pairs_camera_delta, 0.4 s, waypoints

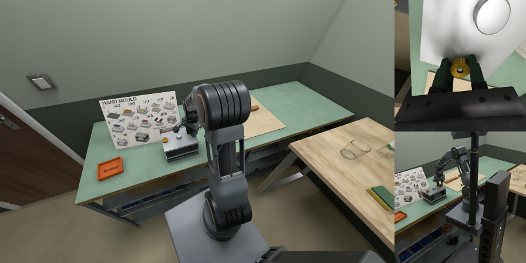R -29 6 753, -1 67 74, -78 -46 42, 29. Base. Head -28 48. Camera 696, 0 -67 -74

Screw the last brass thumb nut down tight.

position x=+0 y=+0 z=+0 rotation rx=-0.4 ry=+37.0 rz=+40.0 grip=-9 | base forward=+0 left=+0 turn_left=+0.0
